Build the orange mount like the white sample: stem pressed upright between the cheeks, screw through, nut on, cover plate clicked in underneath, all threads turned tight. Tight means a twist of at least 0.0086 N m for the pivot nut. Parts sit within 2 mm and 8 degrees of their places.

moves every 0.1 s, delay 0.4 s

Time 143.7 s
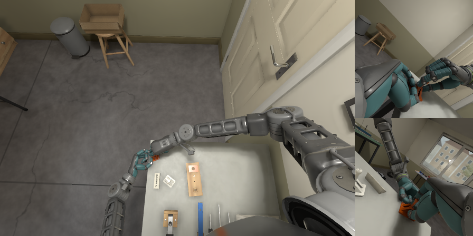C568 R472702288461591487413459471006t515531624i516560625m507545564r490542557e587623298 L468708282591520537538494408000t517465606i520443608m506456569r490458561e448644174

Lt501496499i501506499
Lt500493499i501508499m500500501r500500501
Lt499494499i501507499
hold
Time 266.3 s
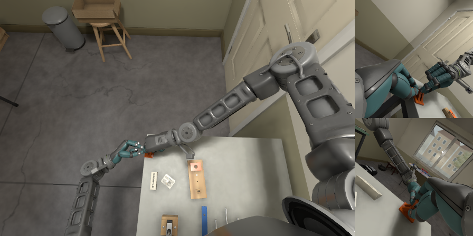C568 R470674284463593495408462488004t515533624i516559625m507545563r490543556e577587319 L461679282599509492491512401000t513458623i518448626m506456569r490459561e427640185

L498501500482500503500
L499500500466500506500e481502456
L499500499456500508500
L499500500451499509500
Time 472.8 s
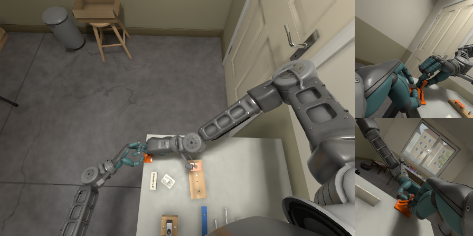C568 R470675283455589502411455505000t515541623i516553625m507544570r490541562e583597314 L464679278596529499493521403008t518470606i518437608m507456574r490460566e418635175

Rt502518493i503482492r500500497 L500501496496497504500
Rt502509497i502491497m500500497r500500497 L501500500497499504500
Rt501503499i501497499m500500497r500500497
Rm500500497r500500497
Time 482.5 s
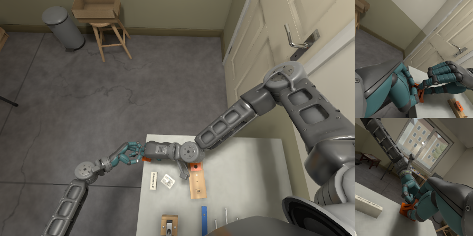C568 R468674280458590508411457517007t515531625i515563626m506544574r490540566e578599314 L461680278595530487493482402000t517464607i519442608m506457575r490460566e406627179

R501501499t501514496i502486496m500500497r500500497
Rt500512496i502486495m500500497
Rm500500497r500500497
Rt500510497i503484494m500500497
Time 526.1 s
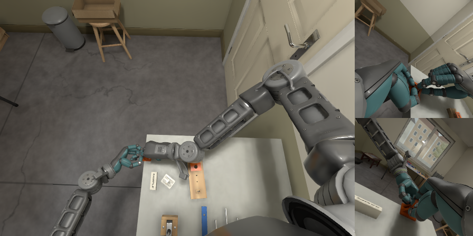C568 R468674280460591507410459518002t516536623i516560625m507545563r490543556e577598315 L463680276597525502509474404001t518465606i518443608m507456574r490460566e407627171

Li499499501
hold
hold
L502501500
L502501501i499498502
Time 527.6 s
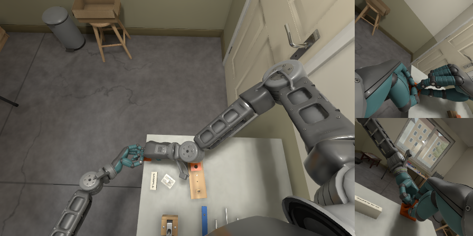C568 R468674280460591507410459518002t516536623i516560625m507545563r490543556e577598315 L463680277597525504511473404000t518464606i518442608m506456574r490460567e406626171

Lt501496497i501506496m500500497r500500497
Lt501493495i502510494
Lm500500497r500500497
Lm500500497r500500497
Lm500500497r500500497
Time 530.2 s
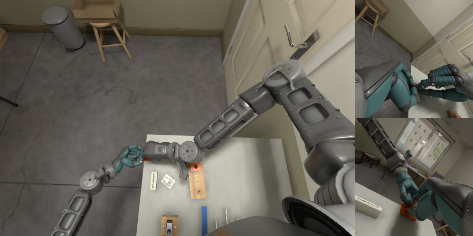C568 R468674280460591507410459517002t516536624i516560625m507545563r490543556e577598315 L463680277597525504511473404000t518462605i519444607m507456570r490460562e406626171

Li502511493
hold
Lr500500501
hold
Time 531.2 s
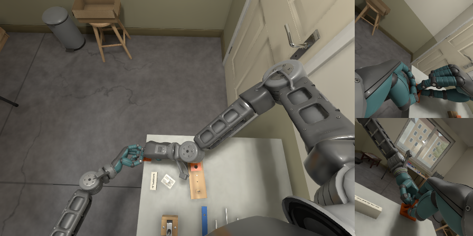C568 R468674280460591507410459517002t516536624i516560625m507545563r490543556e577598315 L463680277597525504511473404000t517461607i521446609m507456571r490460564e406626171

Li500496501
hold
hold
Lt500501500i500499500
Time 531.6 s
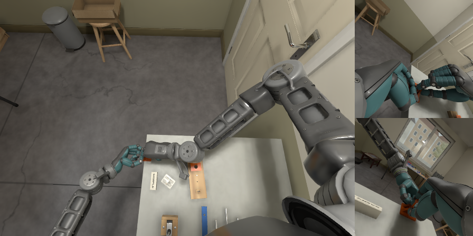C568 R468674280460591507410459517002t516536624i516560625m507545563r490543556e577598315 L463680277597525504511473404000t517461605i519445607m507456571r490460564e406626171

Lm500500501r500500501
Lt501502501i499499500m500500503r500500502
Rt499509497 Lr500500502
Lt501496501i499504501
hold
Li500505500
Lt500497501i501505500
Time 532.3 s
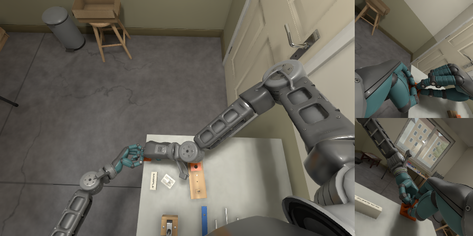C568 R468674280460591507410459517002t516536624i516560625m507545563r490543556e577598315 L463680277597525504511473404000t517464605i519442607m507456572r490460565e406626171

Lt500500501i500501500
Lt500499498i500503498
Lt500495496i501507495m500500497r500500497
Lt501492495i502509494
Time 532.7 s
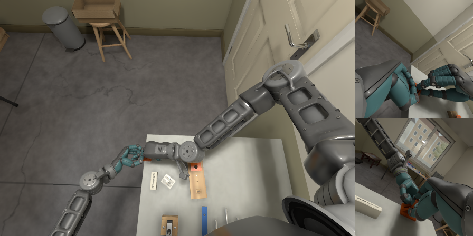C568 R468674280460591507410459517002t516536623i516560625m507545563r490543556e577598315 L463680277597525504511473404000t518461606i519445608m507456574r490460566e406626171

Lm500500497r500500497
Lm500500497r500500497
Lm500500497
Li502510494m500500497r500500497
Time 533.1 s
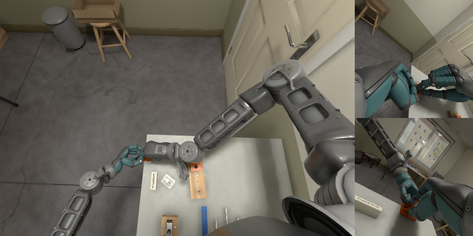C568 R468674280460591507410459517002t516536623i516560625m507545563r490543556e577598315 L463680277597525504511473404000t517461606i519445608m507456572r490459564e406626171

Lm500500497r500499497
hold
L502500499501501499500m500500497r500499498
L502500499506505498500
L502501500512508496500m500499498r500499498
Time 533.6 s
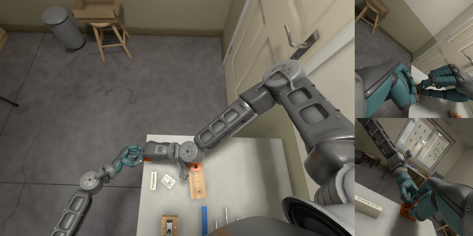C568 R468674280460591507410459517002t516536623i516560625m507545563r490543556e577598315 L463680277597525504511473404000t518461606i519445608m507456568r490459560e406626171

L502500500515509496500
L502500500515508498500
L502500500515507500500
L502500500515507501500
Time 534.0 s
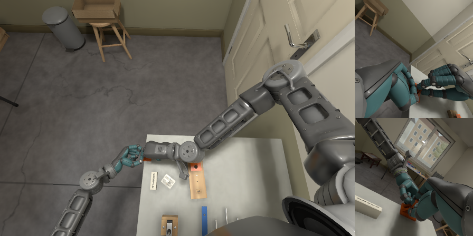C568 R468674280460591507410459517002t516536623i516560625m507545563r490543556e577598315 L463680277597524502508476403000t518461606i519445608m507456564r490458557e407628171

L502500500515508502500
L502500500515508503500
L502499500516506503500
L502499499515505502500
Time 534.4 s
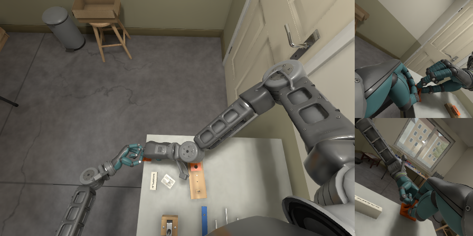C568 R468674280460591507410459517002t516536623i516560625m507545563r490543556e577598315 L463680277598521495496497400000t518461606i519445608m507455563r490457556e414633175

L503500499509503501500t500490494i501509496m500500499r500499500
hold
L502500499
hold
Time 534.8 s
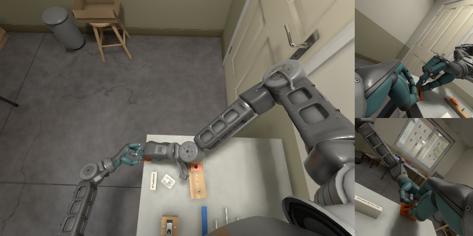C568 R468674280460591507410459517002t516536623i516560625m507545563r490543556e577598315 L463680278596526491485519403000t519462607i519446608m507455563r490457556e418636180

L500500499
hold
hold
hold
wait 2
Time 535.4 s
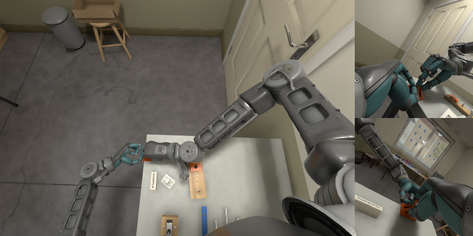C568 R468674280460591507410459517002t516535623i516560625m507545563r490543556e577598315 L463680278596528490483526405000t518462607i519446608m507455562r490456556e419636181

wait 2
Li501507496
Lt500496497i501503498
L501500499t500501500i500499500
Lt500503500i500497500
Lt500505500i499495500
Lt500508500i499490500m500501504r500502503
Li498490501m500502507r500501505
Lt499503500m500502507r500501505
Lt499501500i500499500m499500506r500501505
L500500500499498501500i500502500m499499505r500501505
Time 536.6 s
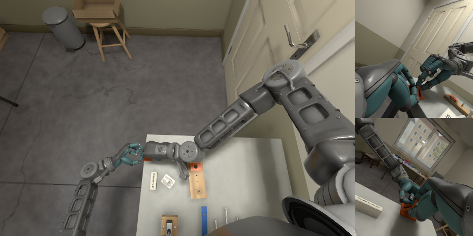C568 R468674280460591507410459517002t516535623i516560625m507545563r490543556e577598315 L463680277596528490483526405000t518465607i519444607m507455562r490456556e419636181

L499500500498495502500r500501504
L498500500495493503500
Rt501510497 L498500500491492503500
L499500499493494502500
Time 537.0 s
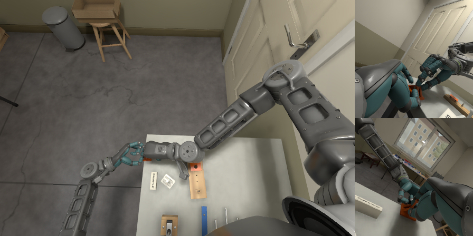C568 R468674280460591507410459517002t516535623i516560625m507545563r490543556e577598315 L464680277596528490483526405009t518470607i517434608m506457571r490458562e419636181

L499500499
hold
hold
R500504500t501509498i502486495 L500500500
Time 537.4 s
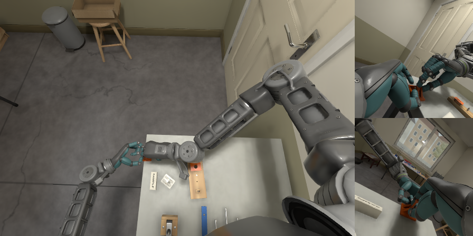C568 R468674280460591507410459517002t516536623i516560625m507545563r490543556e577598315 L463680278595531496490518402009t517470607i518436608m506457573r490459566e417635176

R500503500t501504499i501493498
Rt500499500i500501500
R500502500t500497500i500503500
Rt500495500i500504500
Rt499490501i499507500m500499504r500499503
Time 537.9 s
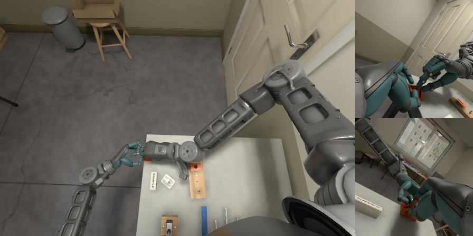C568 R468674280460591507410459517002t516536623i516560625m507545563r490543556e577598315 L463680278595532498493516402009t517470607i518436608m506457573r490459566e417635175

Rt499490500i499508500m500499506r500498506
Rt500494500m500500506r500497506
Rt500497500i500502500m500500506r500499506
Rm500499505r500500504
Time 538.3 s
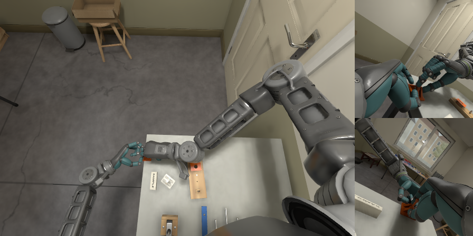C568 R468675280460591507410459518007t516533624i516564625m507545563r490543556e577598315 L463680278595532498493516402009t517470607i518436608m506457573r490459566e417635175

R500499500t500496500i500503500m500499504 L498500500499500500500t500502500i500498500
R499495500r500500502 L488499501
R498489500r500500501 L477495501500500501500
R498482501 L469482502
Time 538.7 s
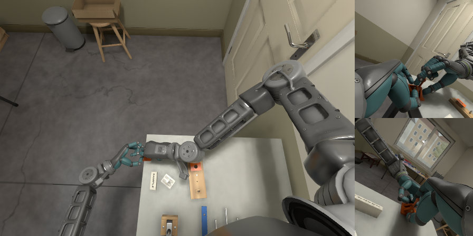C568 R468675280460591507410459518019t515523624i515571625m507544571r490540564e577598315 L463680278595532498492516402009t517470607i518436608m506457573r490459566e417635175

R498477501 L470470501499500503500
R499475501 L482471500498498508500
R500476503 L496478499497495514500e474476483
R500480509501500501500 L505485498496494517500
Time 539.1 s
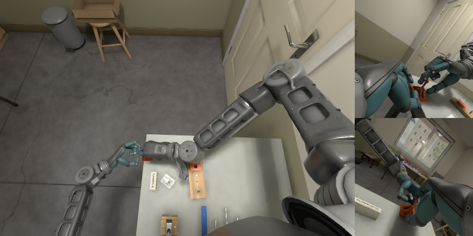C568 R468672280460591507410459517024t515520624i515574625m507543574r490540566e577597315 L458679278595532498493516402012t517472607i518434608m506456574r490459566e415634175

R498484515501500502500 L506487498496494517500
R496490520500499503500 L506488499496494517500
R496494524500499503500 L506488499496494517500
R497497525501499502500 L506489498496494517500
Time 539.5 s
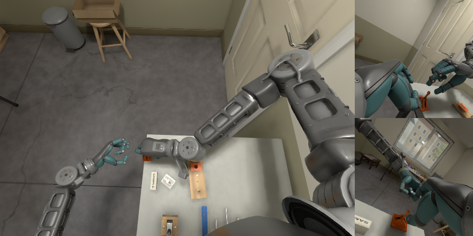C568 R468662281460591507410459518024t515520624i515574625m507543574r490540566e578590318 L450668279590543500494512401012t517472607i518434608m506456574r490459566e405626170

R496497525501500503500 L506489498496494517500
R496497524500500503500 L507489499496494517500
R497497524500499503500 L508491500496494517500
R497497525501499503500 L509494501496494518500
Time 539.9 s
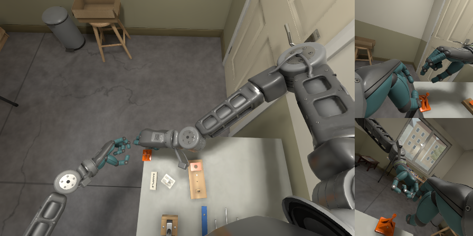C568 R466657289456590508412456516024t515520624i515574625m507543574r490540566e582586318 L452664278576565504501506400012t517472607i518434608m506456574r490459566e395613167

R496497524501499503500 L511497501496493518500
R496497524 L512498501496493518500
R496496524500499502500 L512498501496494517500
R496496525501499503500 L512497502497494517500
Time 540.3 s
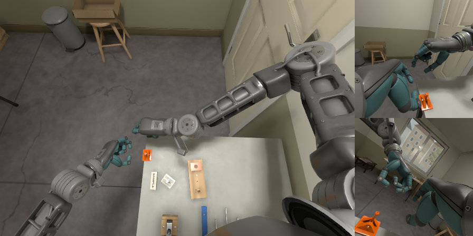C568 R465655299452588508414452515024t515520624i515574625m507543574r490540566e585585318 L454660277557582505508501400012t517472607i518434608m506456574r490459566e391609169

R496497524501500504500 L513498502496494518500e515519528
R496496524500500503500 L513499501496494518500
R496496524500499503500 L513499501496494517500
R496497521 L510507500497495514500
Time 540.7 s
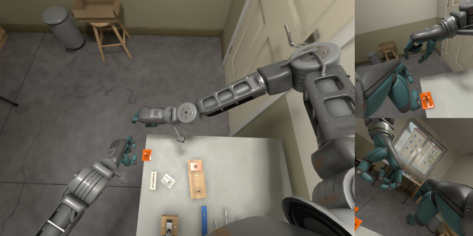C568 R463653311449585508416448513024t515520624i515574625m507543574r490540566e588586317 L459659278531595504518498402012t517472607i518434608m506456574r490459566e398619177

R498499516500500502500 L507515500498497510500
R497498511 L503518499
R498499508501500501500 L501515499499500501500
L499509500
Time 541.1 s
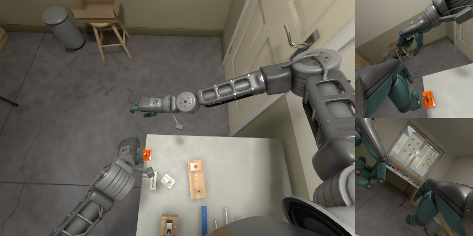C568 R461651320445583508418444512024t515520624i515574625m507543574r490540566e589590316 L463659278509600501526499403012t517472607i518434608m506456574r490459566e404625187

hold
hold
L500500500
R500500500 L500501500
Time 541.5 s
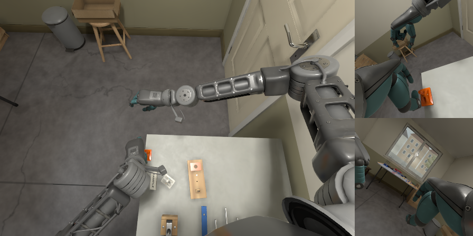C568 R461651326443582508419443512024t515520624i515574625m507543574r490540566e590593314 L465665278500600499529499404012t517472607i518434608m506456574r490459566e408628189

L500507499
L500514499501500500500
L499516499
L500515499
L500512500
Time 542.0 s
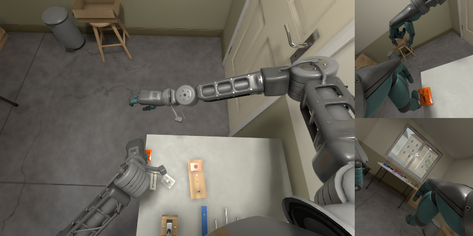C568 R461651326443582509419443511024t515520624i515574625m507543574r490540566e590593314 L465666278500600499529499404012t517472607i518434608m506456574r490459566e408629189

L500509500
L500505500e499499501
hold
hold
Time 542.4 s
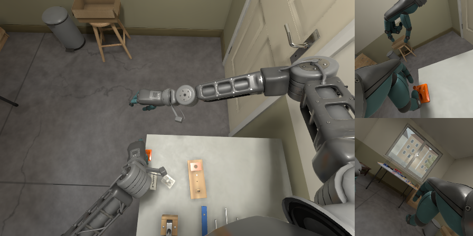C568 R461651326443582509419443511024t515520624i515574625m507543574r490540566e590593314 L464673277500600500528500404012t517472607i518434608m506456574r490459566e409629187

hold
L500499500t500495500i500505500
hold
Li501505500
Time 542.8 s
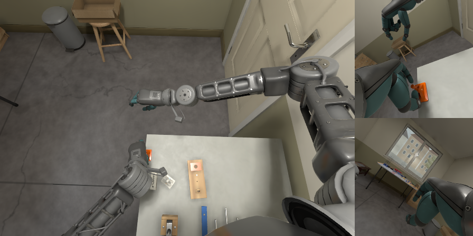C568 R461651326443582509419443511024t515520624i515574625m507543574r490540566e590593314 L464675277500600500529500404012t517472607i518434608m506456574r490459566e409629187

Lt500498500i501506500
Li501506500
Lt500498500i500506500
Lt500497500i500506500
Lt500501499i500501499
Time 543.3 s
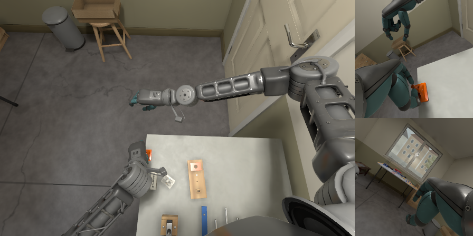C568 R461651326443582509419443511024t515520624i515574625m507543574r490540566e590593314 L464674277500600500529500404004t517467607i518439608m506456574r490459566e409629187

L500500500t501499498i501503497m500500499r500500499
Lt501496497i501504496m500500497r500500497
L500498500
L502488500500501500500i501505499m500500497r500500497
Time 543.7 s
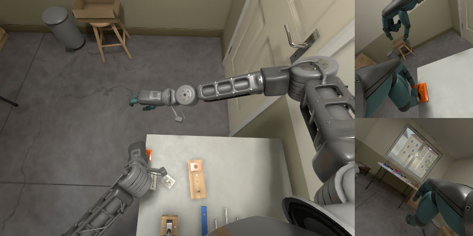C568 R461651326443582509419443511024t515520624i515574625m507543574r490540566e590593314 L464674277500600500529500404000t517466607i518444609m506457574r490459566e409629187

L505478499500503500500m500500497r500500497
L512473497500509500500i501505498m500500497
L519473495500515500500m500500497r500500497
L522474494500518500500
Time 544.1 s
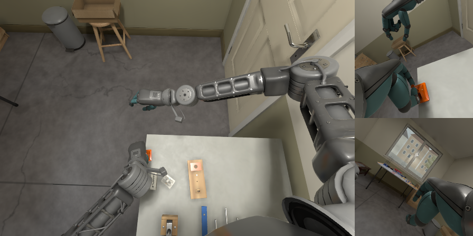C568 R461651326443582509419443511024t515520624i515574625m507543574r490540566e590593314 L464674277500600500529500404000t518465605i519445607m506456571r490459563e409629187

L522477495500519500500m500500497r500499497e493492513
L522485495500518500500
L523493495499518500500m500499497r500499498
L524498494499518500500
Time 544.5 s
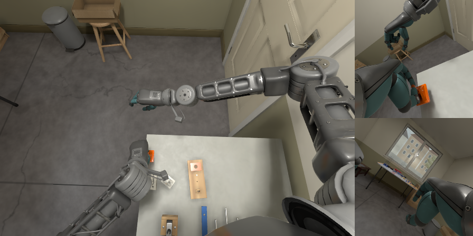C568 R461651326443582509419443511024t515520624i515574625m507543574r490540566e590593314 L469664276500600500516500401000t518465606i519446608m506456567r490459560e407628189

L523499495500518500500
L522500495500518499500t500497499r500499499
L522500495500518499500
L523500495500518500500
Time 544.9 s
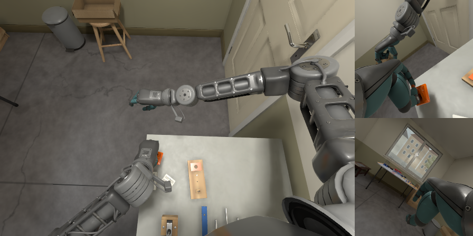C568 R461651326443582509419443511024t515520624i515574625m507543574r490540566e590593314 L479657274500600500489500401000t518465606i519446608m506456564r490458557e406625194

L523500495500518500500
L523500495500518500500
L522500494500518500500
L522500494500518499500
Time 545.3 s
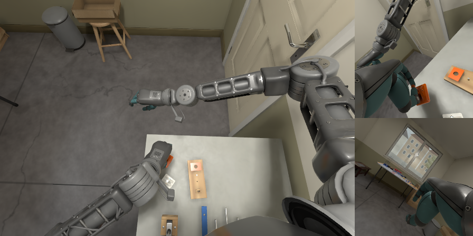C568 R461651326443582509419443511024t515520624i515574625m507543574r490540566e590593314 L489656272500600500463500407000t518465606i519446608m506455563r490457556e406625198

L522500495500518499500e503494518
L523501495500518500500
L523502495500518500500
L523505495499518500500
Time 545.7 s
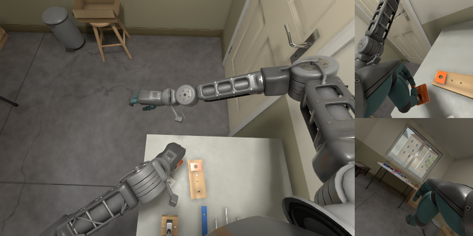C568 R461651326443582509419443511024t515520624i515574625m507543574r490540566e590593314 L499656269500600500439500420000t518465606i519446608m506455563r490457555e407624204

L522507495500518500500
L519507495500516500500
L516506496500513500500
L511504498500509500500
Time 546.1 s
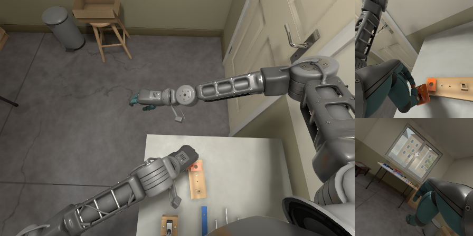C568 R461651326443582509419443511024t515520624i515574625m507543574r490540566e590593314 L508657267500600500420500439000t518465606i519446608m506455563r490457555e410622211

L507502498500505499500
L503501499
L501501499499501500500
L500500500
